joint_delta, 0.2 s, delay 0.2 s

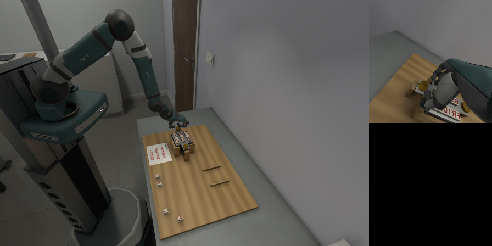R joints -35 50 120 -29 16, 460 305 117, -6 16 -99, 93 37 0, 21, tips 17 22 106, 17 73 108, 6 44 74. Torso joints 790. Base. Camera 667 -475 773, -17 77 -61, 98 22 1

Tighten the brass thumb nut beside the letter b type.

R594479503527307499t500500500i500500500m500500500 B500500500
